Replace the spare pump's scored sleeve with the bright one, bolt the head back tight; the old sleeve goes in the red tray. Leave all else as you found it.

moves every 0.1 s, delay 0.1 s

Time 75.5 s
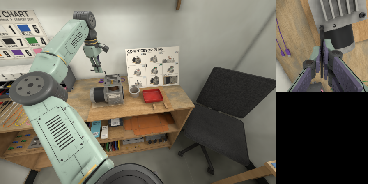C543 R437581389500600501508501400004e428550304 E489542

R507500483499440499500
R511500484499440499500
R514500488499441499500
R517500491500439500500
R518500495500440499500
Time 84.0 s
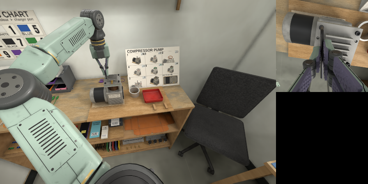C543 R446578381500600501600500500004e425544298 E489542

R483500503499557500500
R483501506500558500500
R485500510500558500500
R487500512500557501500
R491500515500558501500
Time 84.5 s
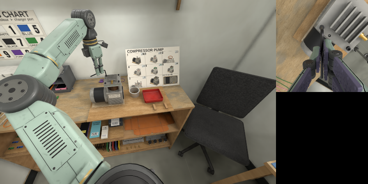C543 R439578385501600500557499418004e426549301 E489542

R494501517501558500500
R498500518501557500500
R500500517501555501500
R502501510500533501500
R501503504500512500500
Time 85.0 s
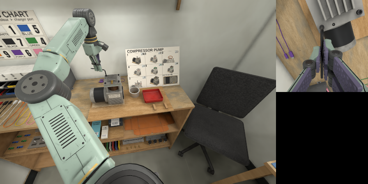C543 R438579393500600500469500405004e432550309 E489542

R500505500501502500500
R499505500
R500504500500500500500
hold
hold
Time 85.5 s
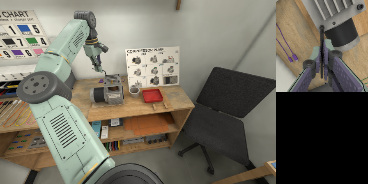C543 R438581393500600500467500406004e431551309 E489542

R499501492500476500500
R499500485500452500500
R502500482499443500500
R505500482499443500500
R509500484499442499500
